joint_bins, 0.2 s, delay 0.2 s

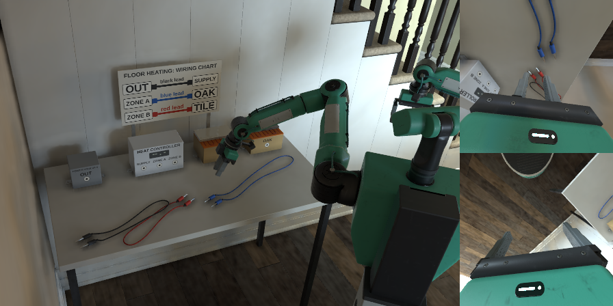R joints 121 17 -89 93 -60 98 -102, 501 6 394, 0 0 -100, 0 100 0, 110. L joints 109 3 106 117 -103 -44 5, 282 682 138, -20 34 -92, -87 -49 1, 32. Torso joints 608. Base. Camera -1143 284 1226, 80 20 -56, 28 -96 6

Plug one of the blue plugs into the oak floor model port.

129 128 128 127 129 129 128 255 107 131 131 115 118 118 182 74 126 128 128 128
